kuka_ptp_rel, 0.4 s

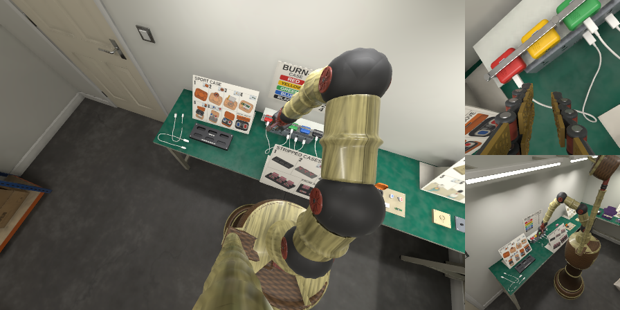R joints -16 27 32 100 6 1 44, 606 163 201, 32 9 -94, -53 -81 -26, 22. Torso joints 428. Base. Camera 31 210 1093, 33 13 -93, 35 -94 0

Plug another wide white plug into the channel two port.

PTP_REL {A1 0.00, A2 0.06, A3 -0.07, A4 0.01, A5 -0.05, A6 0.01, A7 0.05}
SET_base({forward -1.7, left 93.6, turn_left 0.09})
